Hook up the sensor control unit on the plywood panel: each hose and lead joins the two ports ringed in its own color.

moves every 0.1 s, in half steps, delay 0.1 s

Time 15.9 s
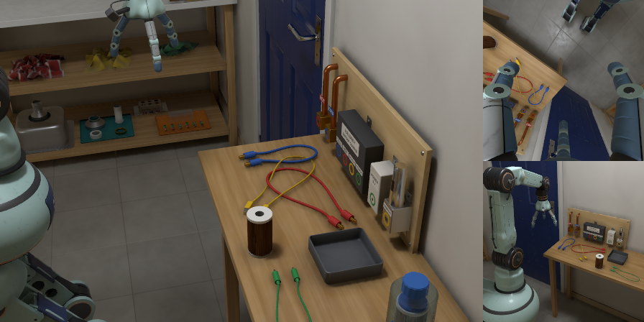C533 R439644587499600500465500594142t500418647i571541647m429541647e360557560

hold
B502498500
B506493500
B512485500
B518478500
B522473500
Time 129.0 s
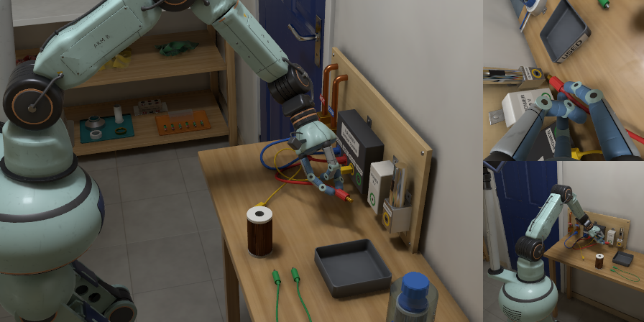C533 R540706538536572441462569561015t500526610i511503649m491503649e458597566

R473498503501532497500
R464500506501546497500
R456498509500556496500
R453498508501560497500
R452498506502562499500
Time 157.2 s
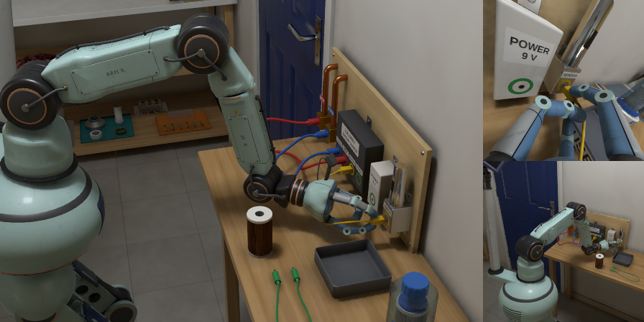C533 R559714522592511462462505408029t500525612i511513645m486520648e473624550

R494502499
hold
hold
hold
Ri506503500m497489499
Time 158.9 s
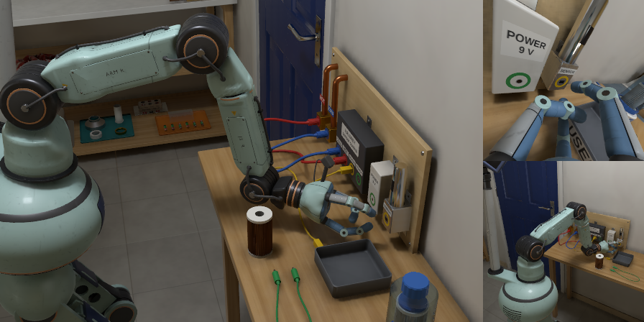C533 R557714521592511462461505408029t500526611i518511646m482510647e473624550

hold
hold
hold
hold
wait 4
R497498502
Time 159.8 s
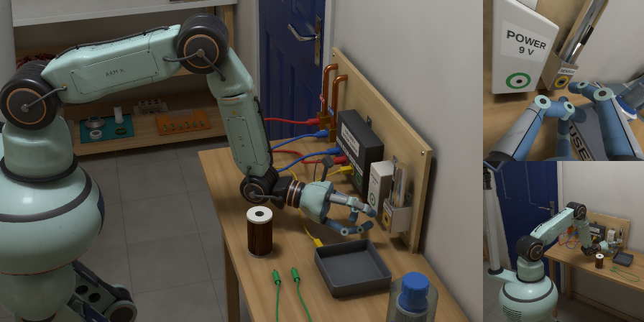C533 R557714521592511462461505408024t500526611i515508646m485509647e473624550

R492494505501500502500
R485486507504502502500
R480480510507504503500
R477478512513510501500
R474480514521518499500
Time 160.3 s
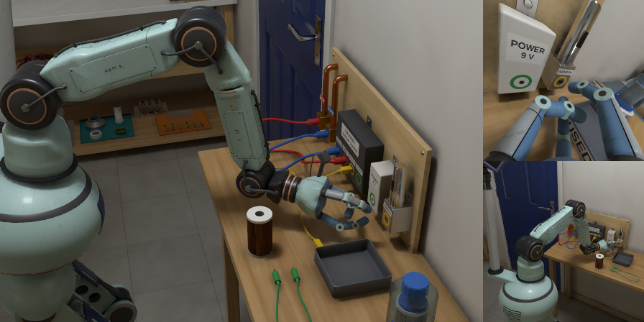C533 R554711522591513461460507409024t500526611i515508646m485509647e471620551

R472486513530526495500
R473492510537532491500
R475500506540536489500
R477506505542538488500
R477508505541540486500
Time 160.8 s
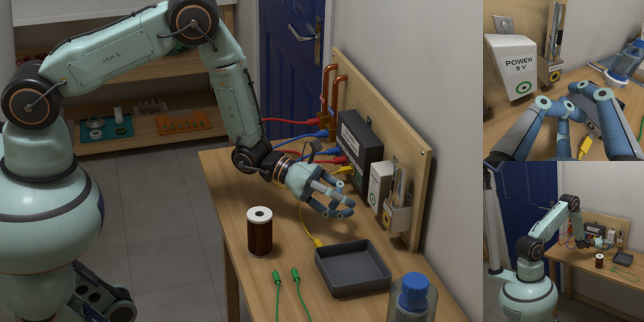C533 R547709525581522445441534427024t500526611i515508646m485508647e468612560

R479508504539540483500
R479510504540540482500
R479510501539540480500
R478508499539542480500
R479508501540542477500
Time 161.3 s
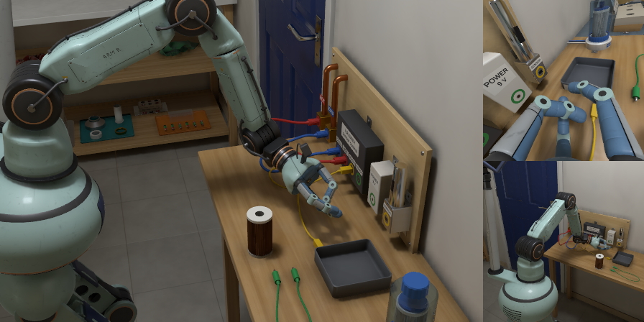C533 R540711525562534429430565470024t500526611i515508646m485508647e466610566

R479508501540544477500
R478508499540544477500
R476508499539546476500
R476510499537546477500
R478514499534544479500
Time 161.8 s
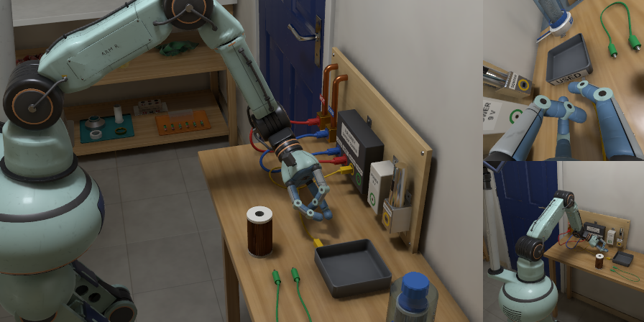C533 R533714525541551424446580525024t500526611i515508646m485508647e464607567

R482516497532542480500
R485518498527536483500
R487516499520528487500
R492514498512520493500
R497512499507512496500
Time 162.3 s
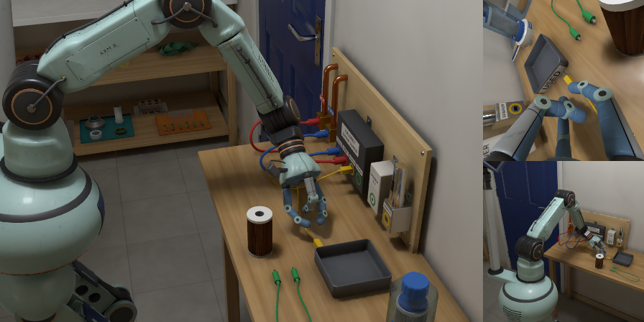C533 R528719525524565428475576560024t500526611i515508646m485508647e464606565

hold
hold
hold
hold
hold
R502508492
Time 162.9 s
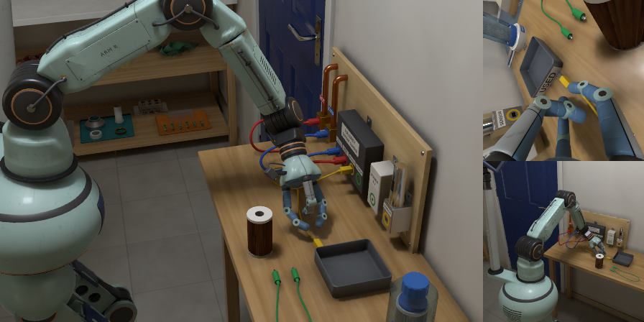C533 R528720525522567429480575564024t500526611i515508646m485508647e465607565

R505516482
R506526480
R505530485502502499500
R502526492
R501516497500500500500
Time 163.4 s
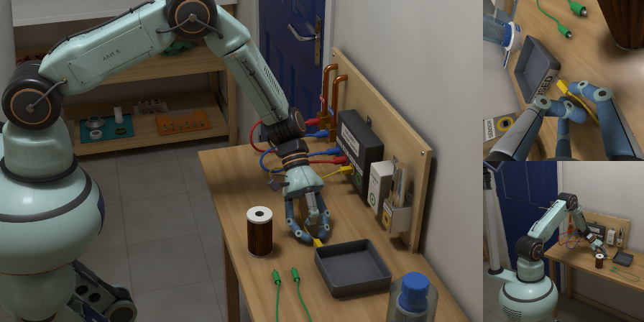C533 R529726521521567429481574564024t500526611i515508646m485508647e467611563

R500508500
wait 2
Rm501501500
Ri500501501m501502500
hold
Rm501503500
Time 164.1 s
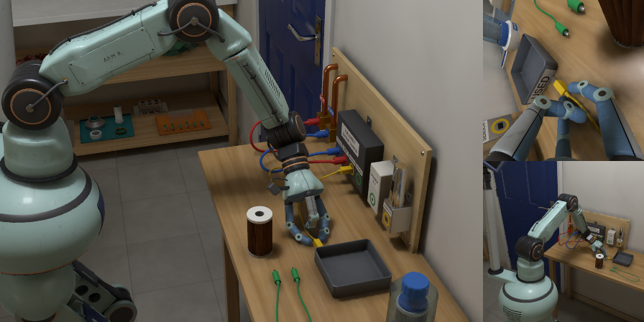C533 R529727521521567429481574564024t500526611i515508647m485509646e468613563

Ri500502500
Ri490496499m510495499
Ri487494498m512494499
Ri488494498
hold
Ri492498498m507499498
hold
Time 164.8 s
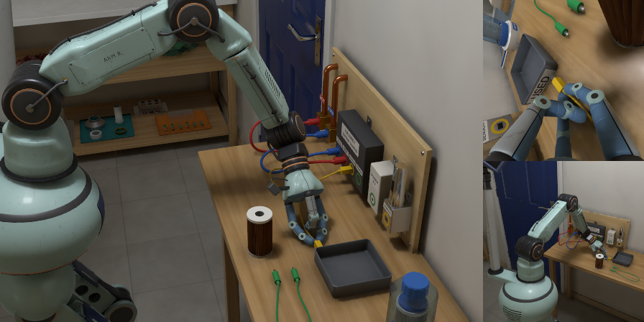C533 R529727521521567429481574564014t500526611i509504648m491504648e468613563

Ri493499497
Rm508500497
Rt500500499
hold
hold
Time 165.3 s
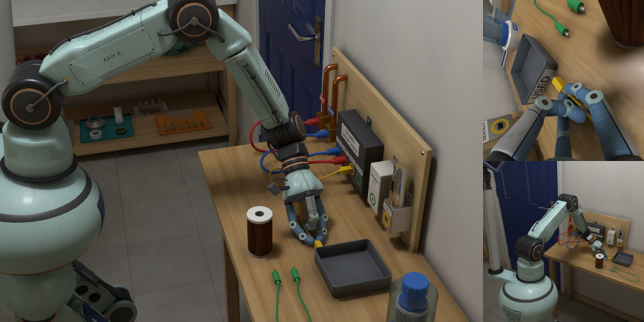C533 R529727521521567429481574564014t500526611i509504648m491504648e468613563

R500492500
R500484500
R500472500
R499466498
R499470498
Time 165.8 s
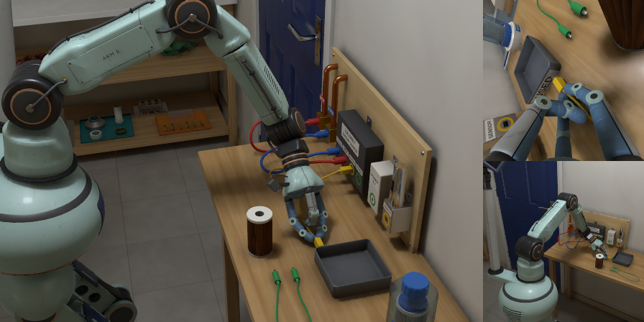C533 R529724521522567429481574564014t500526610i509504648m491505648e466610562

R500480500
R500490500
hold
hold
hold
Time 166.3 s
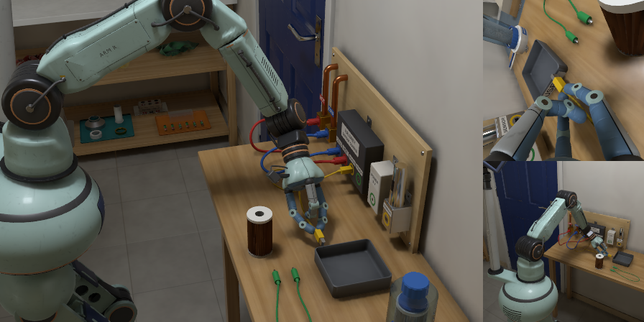C533 R529719521521567429481574564014t500526610i509504648m491505648e465606562

hold
R501496502498498501500
R501490502498496501500
R502482503495490503500
R505478504490484506500
R508478505483476511500
R509478504476468515500
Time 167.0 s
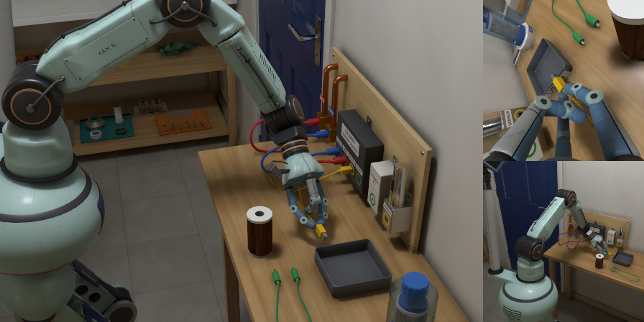C533 R529716521525565428474576559014t500526610i509504648m491505648e463604563

R512480504470462519500
R512484504464458522500
R514488503463456523500
R514490503464456525500
R515492502463458523500
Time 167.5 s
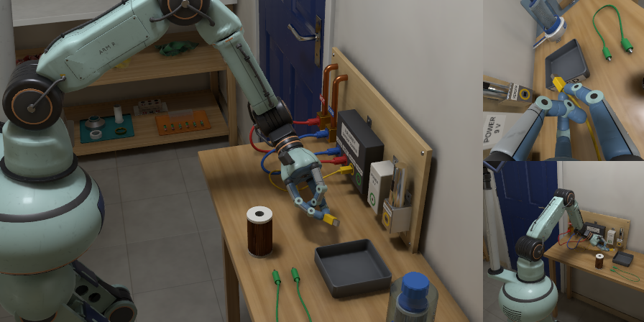C533 R533711522541550423444580522014t500526610i509504648m491505648e463605565

R514492500462458522500
R513496499460458523500
R513498494460460523500
R514500489460460523500
R516502488459460521500
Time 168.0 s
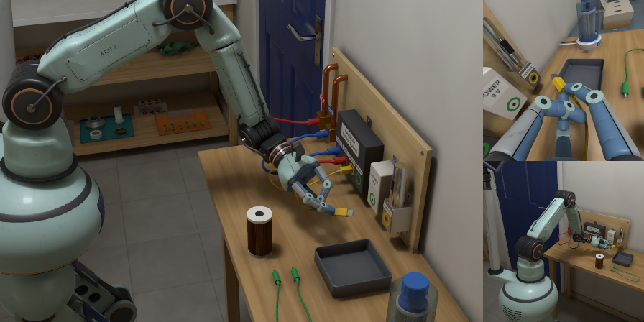C533 R537709522561534429429564470014t500526610i509504648m491505648e465607565

R517506485459460521500
R517506482460460518500
R519506481462462514500
R518510484465466512500
R520512487470470509500
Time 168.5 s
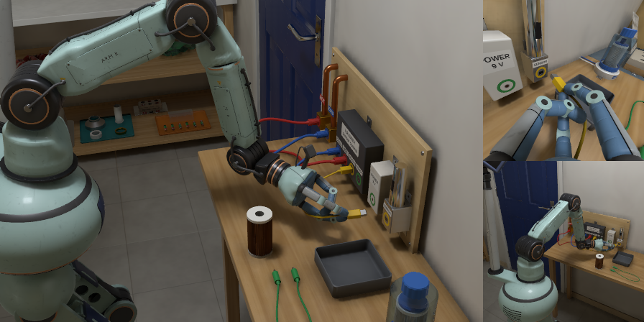C533 R543709519580523444439531427014t500525610i509505648m491505648e468612556

R522514491474476504500
R522516493482482502500
R519516497488488500500
R514512500494494499500
R510508501499496498500
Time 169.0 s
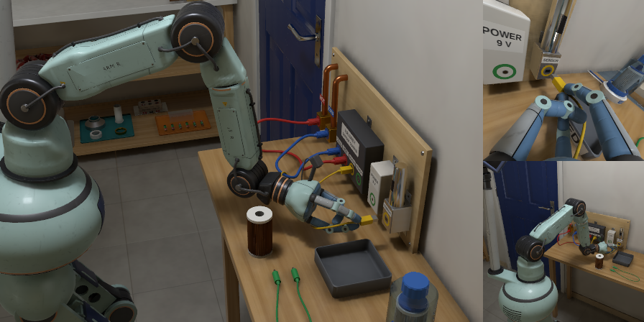C533 R549713517589517456454511412014t500526610i509505648m491505648e471619550

R506504501
hold
R500500500
hold
hold
R506500501496502500500
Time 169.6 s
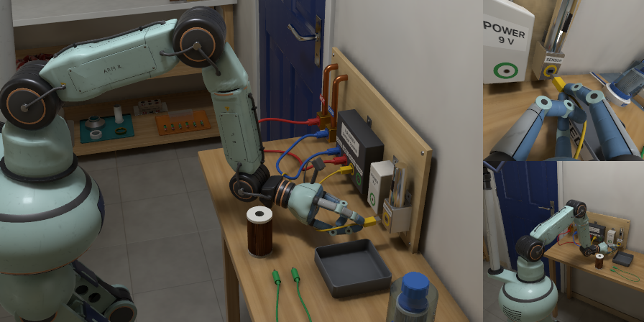C533 R550714517589516458456511411014t500526610i509505648m491505648e471620549

R509500504490506499500
R513502506488508500500
R513502506488508500500
R512502504
R509502504497502499500
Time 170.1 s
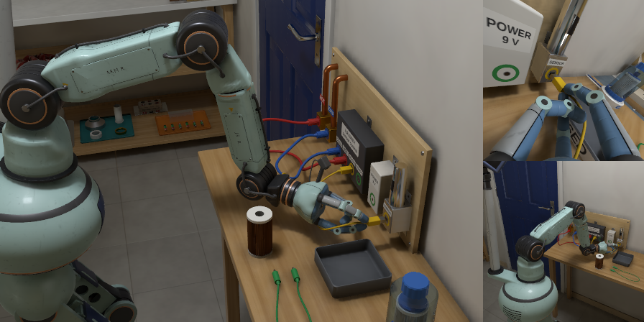C533 R553714518587512452451504413014t500525611i509505648m491505648e472623552

R508500502
hold
R504500500
R503500501
hold
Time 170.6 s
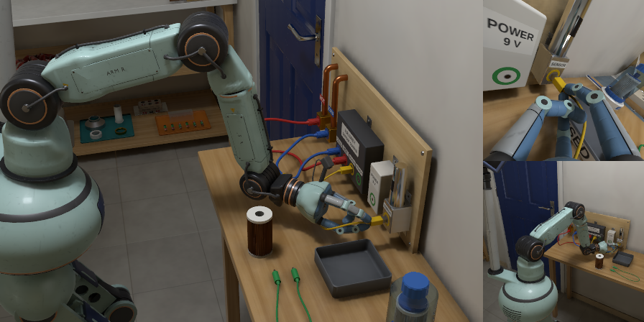C533 R554714518586512451450504413015t500526610i509505648m492505648e473624553

hold
hold
R504500502
R507500503
R509500504
R512500504
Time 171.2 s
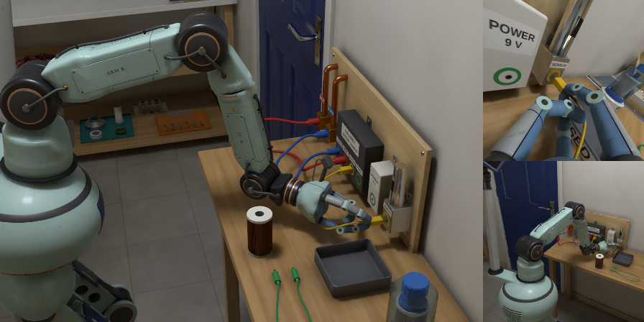C533 R554714519586512451450504413015t500525610i509506648m492506648e473625553

R515500505
R518500505i493495496
R515500505m508496496
R517498508t500500501
R520498509
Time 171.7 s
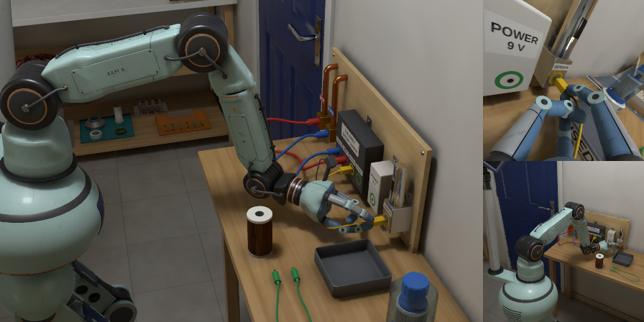C533 R556714519586512451450504414017t500526610i509509648m491508649e473625554

R521498508i494492496m507493496
hold
hold
hold
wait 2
R519498504
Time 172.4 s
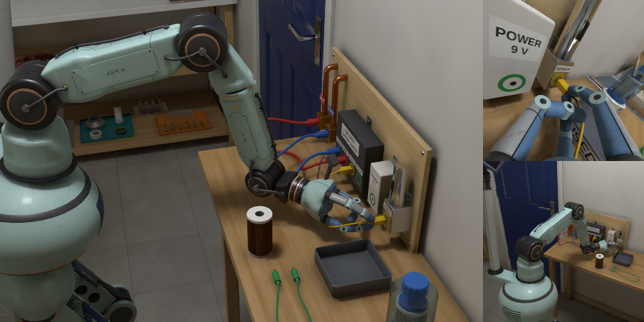C533 R557714520586512450449503414020t500526611i509511648m491511649e473626555

R520498506
R521498508
R522498510
R521500508
R521498508
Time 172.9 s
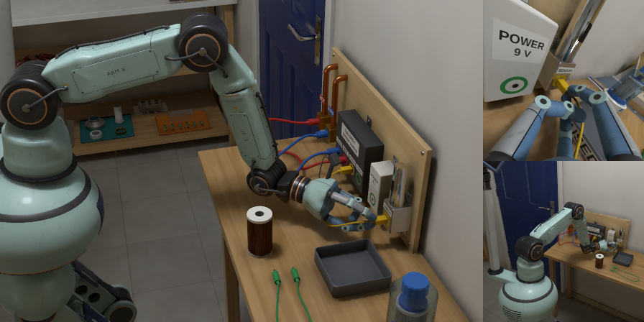C533 R558714521586512450449503414020t500526611i509511648m491511649e473626555

hold
R520498506
hold
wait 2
R515500502
R509500499
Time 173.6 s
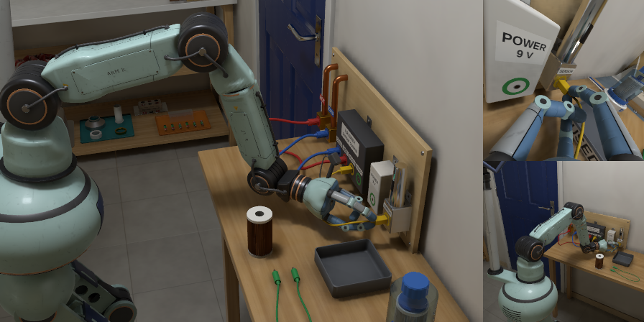C533 R558714521586512450449503414022t500526611i509513649m491513649e473626555

R504500495
R501500494
R499500494i493493496m507494496
R496500493
R497500495
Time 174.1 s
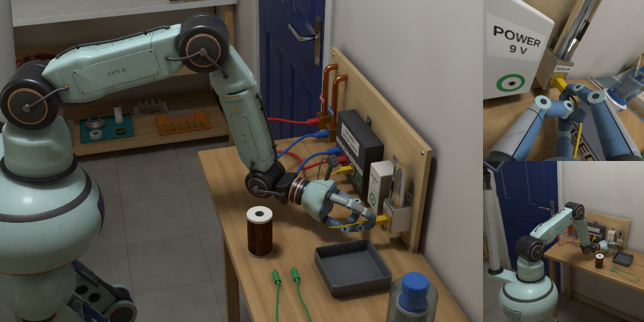C533 R557714519586512451450504413016t500526611i509506648m491506648e473625554

hold
Ri494499497m507500497
hold
Ri506504500m494504500
Ri510506500m489506500
Ri512507500m489506500
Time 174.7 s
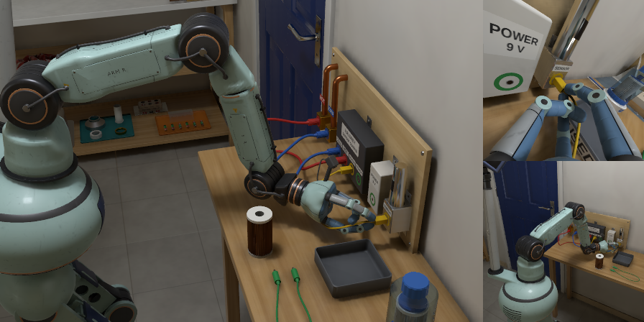C533 R557714519587512451451504413017t500526611i511506647m490506647e473625553

Ri506503500m493504500
Ri499500500m500500499
Ri496498500m503499500
Rm503499500
Rm502499500
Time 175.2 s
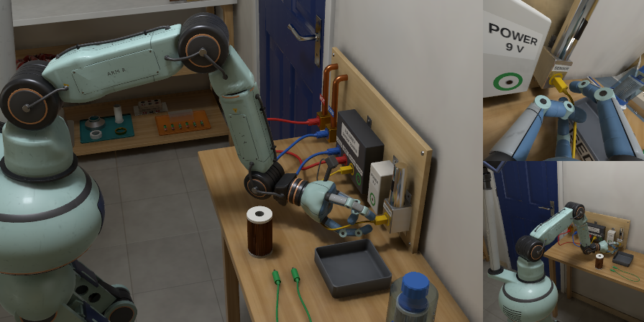C533 R557714519587511451451504413026t500526611i516509647m484509647e473625553

hold
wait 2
R496500505
R493498511501498502500
R488492519500496504500
R483484522501496509500
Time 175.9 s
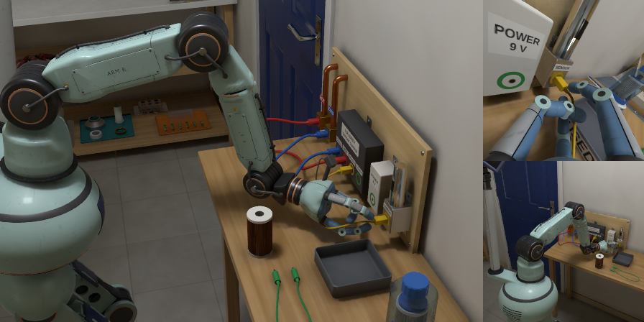C533 R556714520587512452451504413024t500526611i515509647m485508647e473624554

R477474524504496514500
R471464521506496520500
R466458510510498527500
R465460493514498534500
R465470477518500543500
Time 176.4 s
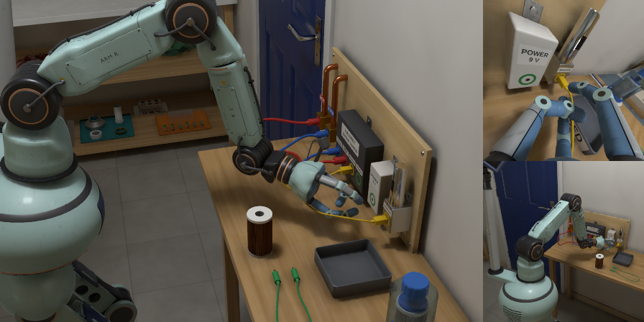C533 R549707525585527456454500411024t500526611i515509647m485508647e466608556

R466480465521500548500
R468488456525498548500
R470494453529498546500
R473496453532494544500
R472496456534492543500
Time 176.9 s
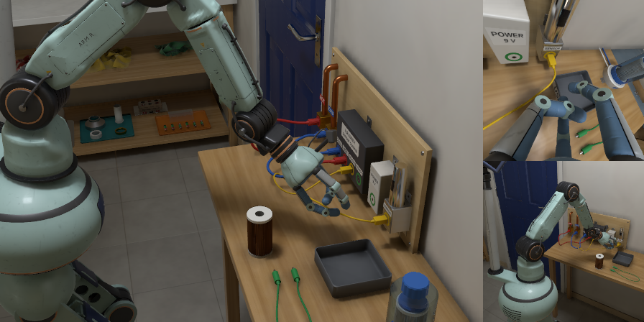C533 R540703516566567467455500411024t500526611i515509647m485508647e452588547

R471496454534490540500
R472496456537486536500
R470498453542484533500
R473498453544482529500
R474502455544480525500
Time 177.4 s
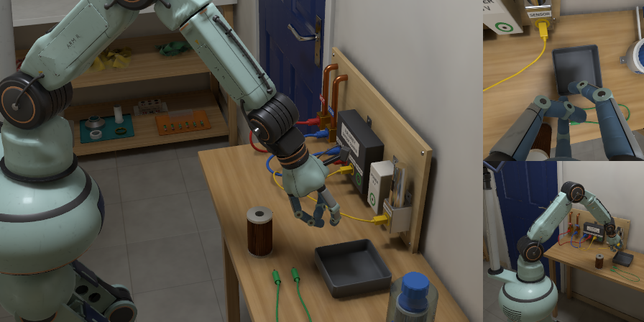C533 R531703505540592500463516409024t500526611i515508647m485508647e448586533

R473506458542478521500
R476510461539478518500
R479516466536480513500
R481524470532482510500
R483530473529482508500
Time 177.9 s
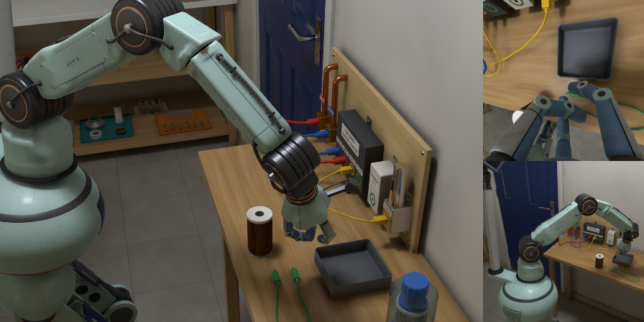C533 R524704495520589540474544414024t500526611i515508647m485508647e453601513

R484532475527482505500
R485532476525484503500
R485532476524484501500
R485532476522482501500
R487532480519482497500
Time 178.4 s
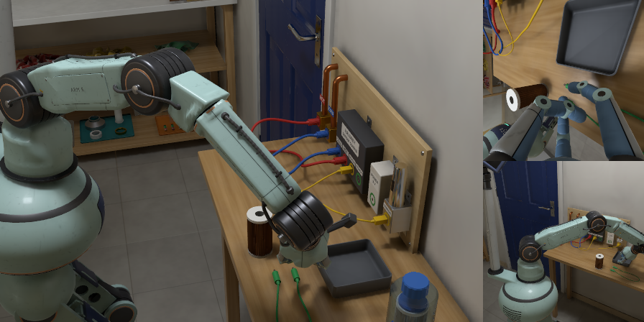C533 R520712488508577563485563424024t500526611i515508647m485508647e456624499

R490532485517482497500
R494528490513484494500
R496522493508486495500
R496516498505490497500
R497510499
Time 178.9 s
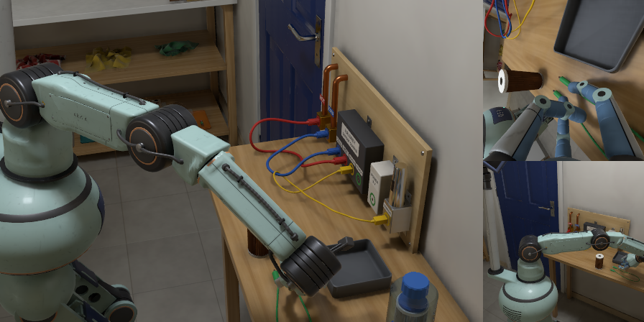C533 R517719485499568573499573432024t500526611i515508647m485508647e456647493

R500504500502498499500
hold
hold
hold
hold
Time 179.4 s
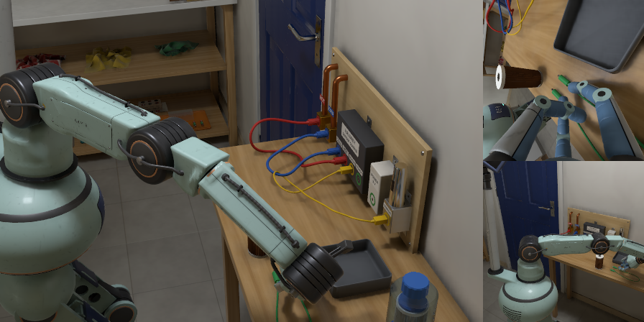C533 R517720485498567574502574433024t500526611i515508647m485508647e456651492

R501506509
R501510516
R502516522
R502520522
R501524516
